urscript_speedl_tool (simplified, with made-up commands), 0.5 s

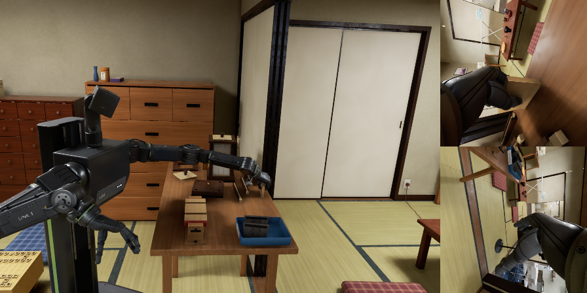R -257 532 771, 30 82 -49, 86 0 52, 81, tips 13 -10 103, 18 89 104, 3 90 105, -11 90 102, -24 88 86. L 253 676 1623, 1 82 57, -100 0 1, 8, tips 13 -29 105, 20 -49 105, 6 -50 105, -8 -34 51, -17 -33 46. Base. Camera 1492, 1 27 96, 100 -4 0

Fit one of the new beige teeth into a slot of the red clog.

right: speedl(in_tool([0.000, 0.000, 0.000, 0.00, 0.00, 0.00]), a=5)
right: rq_move(0)
right: set_thumb([0.000, 0.000, 0.000])
right: set_index([0.000, 0.000, 0.000])
right: set_middle([0.000, 0.000, 0.000])
right: set_ring([0.000, 0.000, 0.000])
right: set_little([0.000, 0.000, 0.000])
left: speedl(in_tool([-0.025, 0.000, -0.039, 0.00, 0.00, 0.00]), a=5)
left: rq_move(255)
left: set_thumb([0.000, 0.000, 0.000])
left: set_index([0.000, 0.000, 0.000])
left: set_middle([0.000, 0.000, 0.000])
left: set_ring([0.000, -0.002, -0.003])
left: set_little([-0.001, -0.002, -0.003])
set_base([0.000, 0.000, 0.000])
